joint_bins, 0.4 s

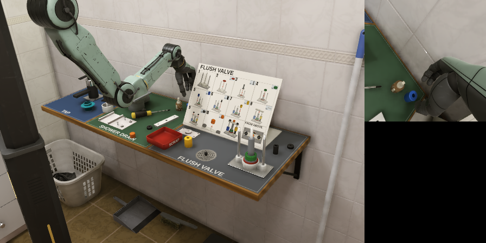R joints -19 24 85 3 -72 -18, 693 238 119, 7 -12 -99, 82 57 -1, 55, tips 19 19 148, 31 93 150, 8 94 150, -14 48 80. Torso joints 776. Base. Camera -185 -1135 802, 46 75 -47, 84 -55 -6

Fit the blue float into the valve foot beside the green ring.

130 130 110 130 144 125 124 128 128 128 128 128 128 128 128 128 128 128 128 128 128 128 128
